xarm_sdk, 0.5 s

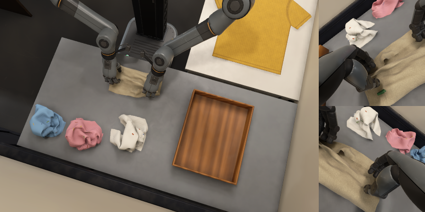R 478 34 42, -12 11 -99, 99 5 -11, 31, tips 17 23 123, 26 70 124, 6 71 125, -15 70 121. L 485 198 44, -12 -12 -99, -99 4 11, 30, tips 17 -24 124, 26 -70 124, 6 -70 124, -15 -70 121. Base. Camera 787 349 1165, -19 -6 -98, -30 95 0
right.set_servo_cartesian([477.7, 33.7, 42.0, -173.4, -6.9, 92.2])
right.set_gripper_position(274)
right.move_thumb(16.9, 23.1, 123.4)
right.move_index(25.7, 70.3, 124.4)
right.move_middle(5.6, 70.7, 124.7)
right.move_ring(-14.6, 69.9, 121.3)
left.set_servo_cartesian([485.2, 197.8, 43.5, 173.5, -7.0, -91.3])
left.set_gripper_position(268)
left.move_thumb(16.8, -23.5, 123.6)
left.move_index(25.7, -70.3, 124.2)
left.move_middle(5.6, -70.3, 124.4)
left.move_ring(-14.6, -70.0, 121.2)
base.move(0.0, 0.0, 0.0)

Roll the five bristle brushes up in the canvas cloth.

right.set_servo_cartesian([486.0, 33.6, 44.8, -175.3, -7.1, 92.5])
right.set_gripper_position(268)
right.move_thumb(16.9, 23.5, 123.5)
right.move_index(25.8, 70.7, 124.2)
right.move_middle(5.6, 69.7, 124.7)
right.move_ring(-15.1, 70.3, 121.2)
left.set_servo_cartesian([493.7, 197.4, 45.3, 175.6, -6.8, -91.5])
left.set_gripper_position(272)
left.move_thumb(16.6, -22.8, 124.0)
left.move_index(25.6, -70.4, 124.2)
left.move_middle(5.6, -70.5, 124.2)
left.move_ring(-14.4, -70.1, 121.2)
base.move(-0.1, 0.0, 0.0)
